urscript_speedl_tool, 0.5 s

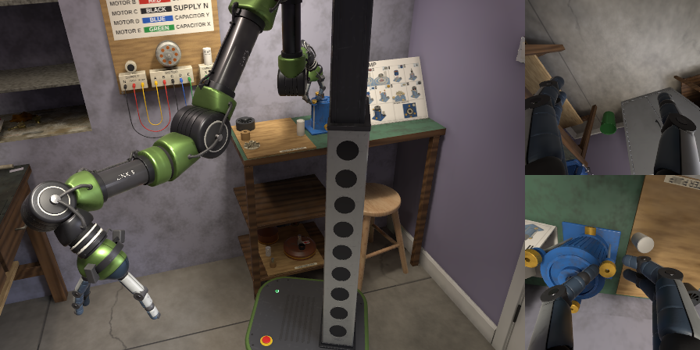R 196 644 1834, 0 100 1, -87 1 -49, 33, tips 0 -28 146, 12 22 146, -12 22 147. L -305 597 580, 0 100 0, 98 0 -19, 126, tips 0 75 145, 12 -74 147, -12 -74 147. Base. Camera 806, -2 49 87, 100 5 0

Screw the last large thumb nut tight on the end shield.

speedl(in_tool([-0.003, -0.007, -0.001, 0.00, 0.00, 0.00]), a=5) # right
rq_move(198) # right
set_thumb([0.000, -0.001, 0.000]) # right
set_index([0.000, 0.000, 0.000]) # right
set_middle([0.000, 0.000, 0.000]) # right
speedl(in_tool([-0.001, 0.001, 0.001, 0.00, 0.00, 0.00]), a=5) # left
rq_move(0) # left
set_thumb([0.000, 0.000, 0.000]) # left
set_index([0.000, 0.000, 0.000]) # left
set_middle([0.000, 0.000, 0.000]) # left
set_base([0.000, 0.000, 0.000])
